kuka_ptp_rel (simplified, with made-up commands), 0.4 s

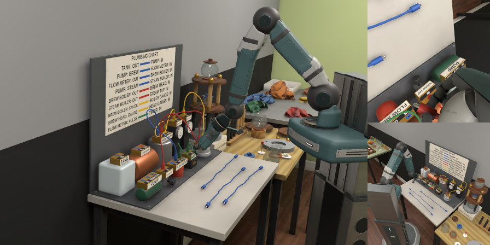R joints 33 37 135 -32 -96, 429 -278 179, 15 -81 -57, 70 49 -51, 1, tips 18 35 106, 18 58 108, 7 45 62. Torso joints 779. Base. Camera 965 1376 777, -26 -93 -27, -97 25 6

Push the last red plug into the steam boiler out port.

PTP_REL {A1 -4.67, A2 7.10, A3 -1.93, A4 -24.81, A5 12.38}
GRIP(0.0)
SET_thumb({thumb_x 0.5, thumb_y 3.1, thumb_z -2.6})
SET_index({index_x 0.6, index_y -2.2, index_z -3.0})
